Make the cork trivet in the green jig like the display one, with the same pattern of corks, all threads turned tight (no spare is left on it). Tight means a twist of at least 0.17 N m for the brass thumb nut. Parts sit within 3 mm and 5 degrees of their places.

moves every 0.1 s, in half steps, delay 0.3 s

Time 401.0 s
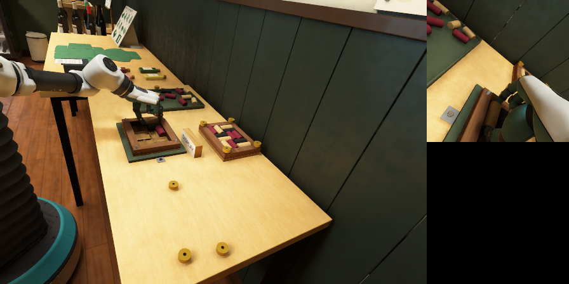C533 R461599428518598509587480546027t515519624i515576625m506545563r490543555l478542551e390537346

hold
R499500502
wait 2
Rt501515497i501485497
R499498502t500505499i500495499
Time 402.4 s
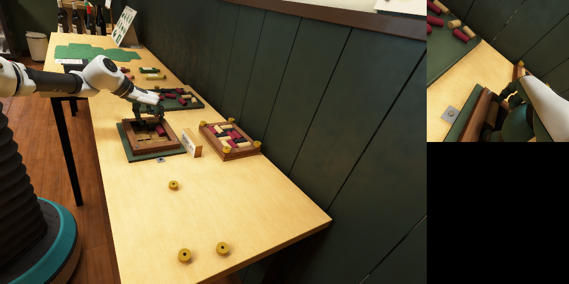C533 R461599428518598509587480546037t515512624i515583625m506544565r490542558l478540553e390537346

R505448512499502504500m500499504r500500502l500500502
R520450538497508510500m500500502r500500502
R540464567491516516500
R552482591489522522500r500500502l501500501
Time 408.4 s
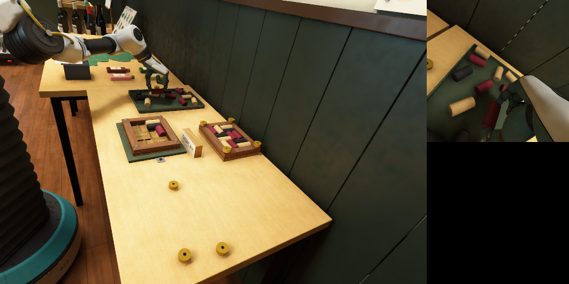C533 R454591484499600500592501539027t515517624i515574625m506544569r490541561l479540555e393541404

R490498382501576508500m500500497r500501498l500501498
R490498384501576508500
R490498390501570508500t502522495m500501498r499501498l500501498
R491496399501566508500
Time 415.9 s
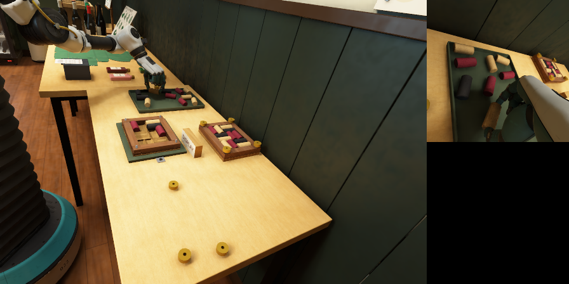C533 R449594497500600500598500478027t515517624i514575625m506544567r490540559l479540554e381539433

R509494361504544508500
R510496357505546509500m500501498r499501499l500501499
R509496359505546509500
R509494359505548509500
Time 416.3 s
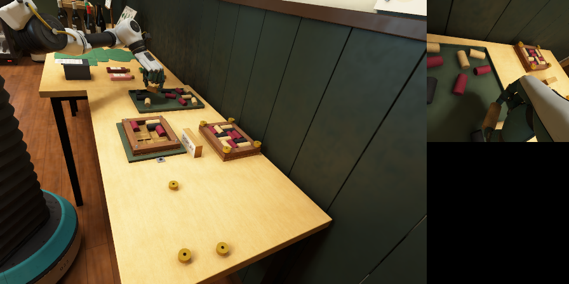C533 R451590477496600502590504457027t515517624i514575625m506544565r490541558l479541552e388542417

R509496359505548507500r500501499
R509496364505544507500
R508496379505540507500
R508494391506536505500
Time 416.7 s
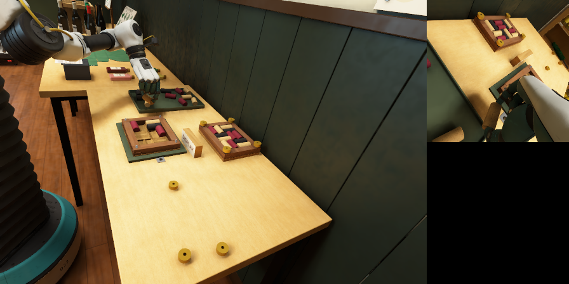C533 R452590453493599507575510435027t515517624i514575625m506545563r490542557l478541551e397538398

R505500410506530505500
R505508426505526504500
R503518450502520504500
R501528474
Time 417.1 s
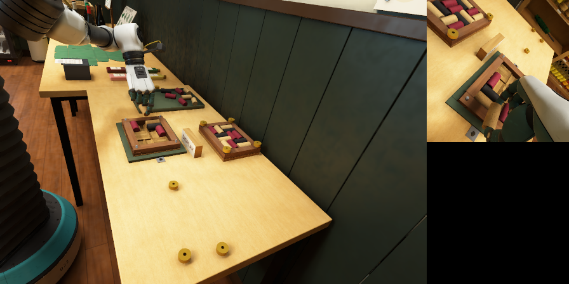C533 R454590428492599514554516417027t515517624i514575625m506545563r490542556l478541551e417509371

R498528490
R498516499500502500500
R500502500
hold
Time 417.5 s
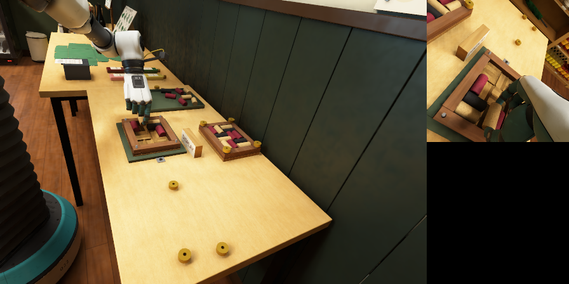C533 R455594421492598516546518413027t515517624i514575625m506545563r490542556l478541551e420503369

Rt500520496r500501499
hold
R499500502497498497500
R500502503495496496500
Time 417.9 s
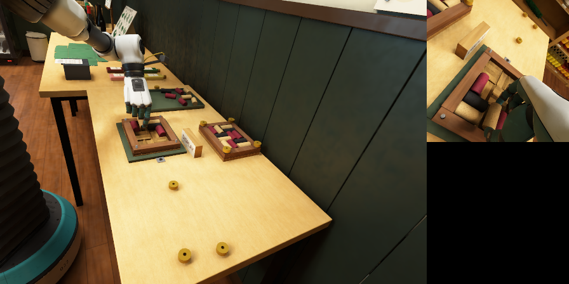C533 R455596421492598516545518413027t515517624i514575625m506545563r490543556l478541551e417508369

R499506504
R499508502
R499508502
R497506500
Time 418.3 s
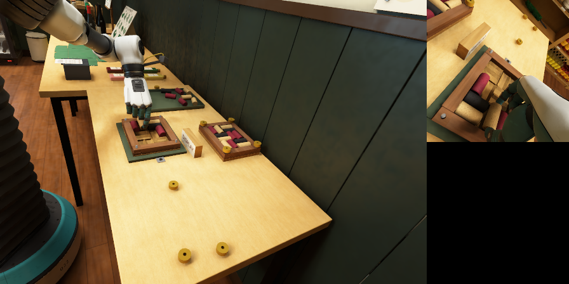C533 R455597421493599514547516413027t514517624i514575625m506545563r490543556l478541551e415512369

hold
R499500502
hold
hold
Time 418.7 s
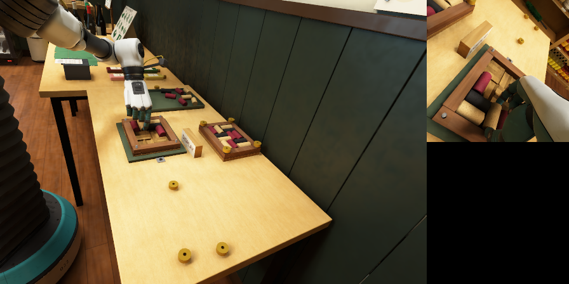C533 R455599421493599514547516413027t514517624i514575625m506545563r490543556l478541551e413515369

hold
Rt501510499i502489499
Rt500501500i500499500
R497494500t500498500i500502500
Rt500496500i500504500
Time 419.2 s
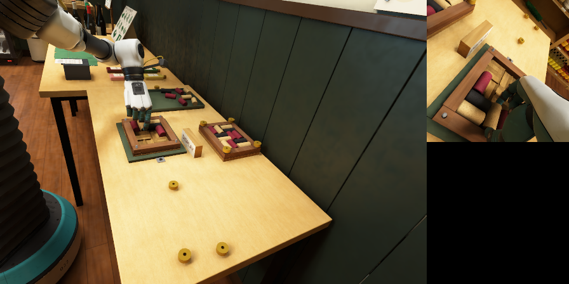C533 R455599421493599514547516413028t514517624i514575625m506545563r490543556l478541551e413515370

R499496502t500494500i500507500m500499503r500499502l500499502
Rt501495500m500500506r500496503l501497503
Rt501498500i500503500m500500506r500499505l500498505
Rm500500506r500499503l500499503
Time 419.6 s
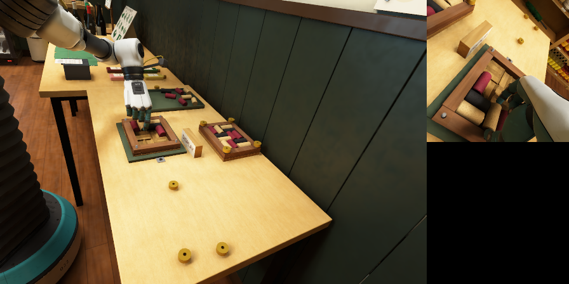C533 R455599421493599514547516413034t514513624i515579626m506544563r490543556l478541551e413515369

R499488502m500499505r500501505l500500502
R497474503500498500500m500499504l501500502
R494466516498490499500m500500503r500501503
R489470535496478499500r500500502
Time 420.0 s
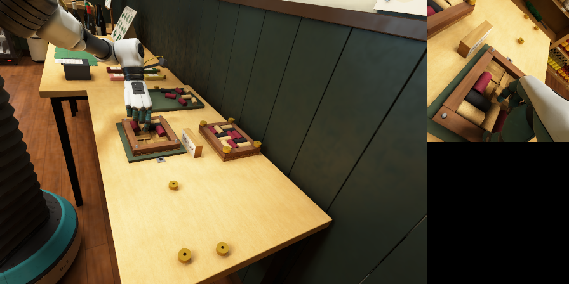C533 R455599421493599514547516413037t515511624i514582626m506544570r490541561l478539555e413515369

R484480560496462499500l500500502
R479490581495448496500
R476496594495440496500r500499501l500500502
R473498600495436493500
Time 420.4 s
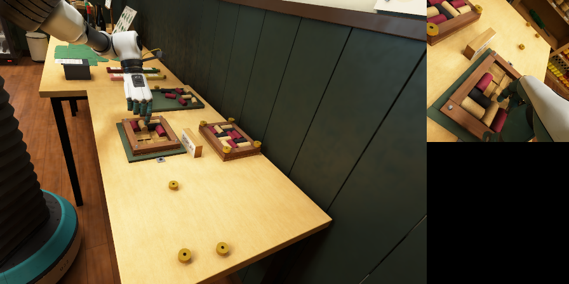C533 R453593427492599511559514420037t515511624i515582626m506544574r490541565l479539558e413515371

R472498607495430493500
R470498611496426492500
R469498615498424493500
R468498616499422492500
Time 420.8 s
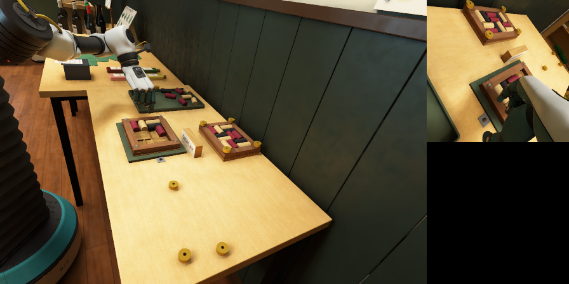C533 R449593446492600504587509452037t515511624i515582626m506544574r490540566l479539560e399534381

R469498618501422490500
R468500616502422491500
R472500602504432493500
R481504573502450494500
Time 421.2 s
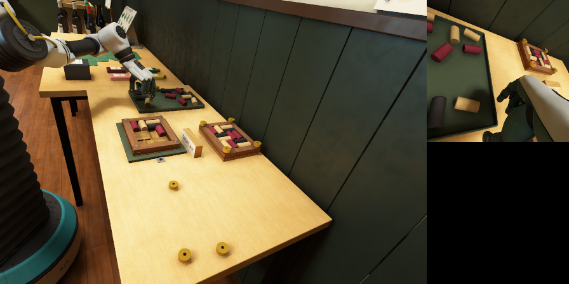C533 R443593469496600499600504502037t515511624i515582626m506544574r490540566l479539560e388543393

R488510542503470497500
R493516518501486498500
R496514505
R497508500500498500500
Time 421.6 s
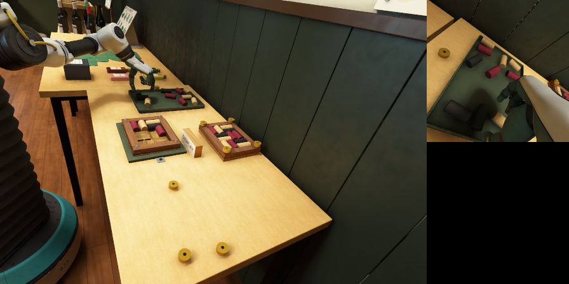C533 R439594484500600499593500538037t515511624i515582626m506544574r490540566l479539560e383546401

hold
hold
hold
R501506498
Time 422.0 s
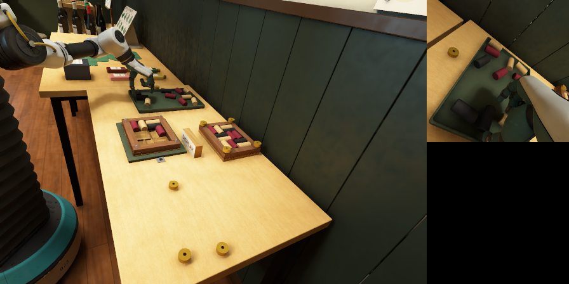C533 R439596485500600499592500540037t515511624i515582626m506544574r490540566l479539560e382546402

R503514500503502500500
R503518500
R500514500
hold
hold
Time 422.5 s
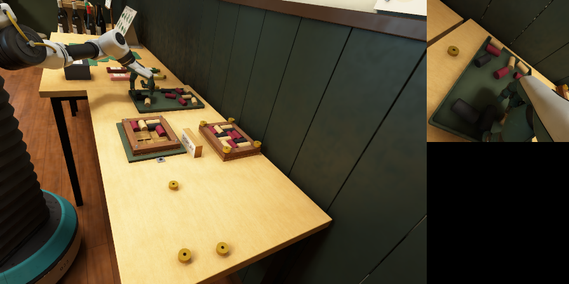C533 R439598485500600500592500540037t515511624i515582626m506544574r490540566l479539560e382546402

hold
R498498499
R498502499
R500506500
R499504502
hold
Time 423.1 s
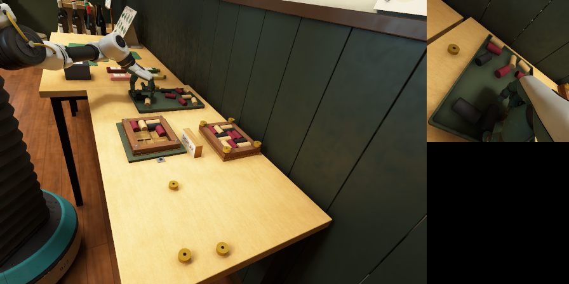C533 R440600485500600501592500539037t515511624i515582626m506544574r490540566l479539560e381547402

hold
hold
Rt500511500i500489500
Rt500505500i501496500
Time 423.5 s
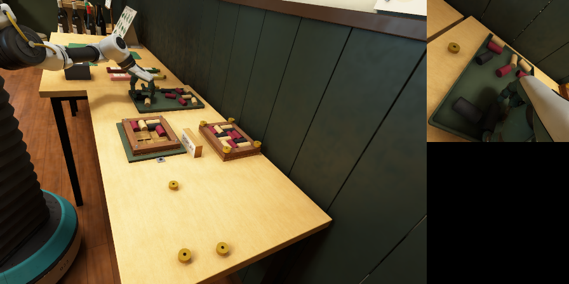C533 R440601485500600501592500539037t515511624i515582626m506544574r490540566l479539560e381547402

Ri500497500
Rt500502500i501495499
Rt501510499i501486498m500500498r500500498l500500498
Rt501518497i502480496m500500497r500500497l501500497
Rt502521496i502480496m500500497
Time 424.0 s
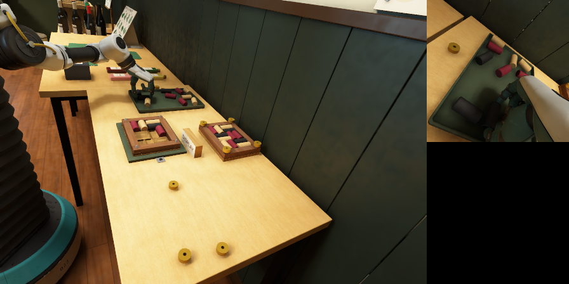C533 R440601485500600501592500539030t515516624i515578626m506544574r490540566l479539560e381547402

Rt501522496i502480496m500500497r500500497l501501497
Rm500500497r500500497
Rm500500497l500500498
Rt502521496m500500497r500500497l500500498
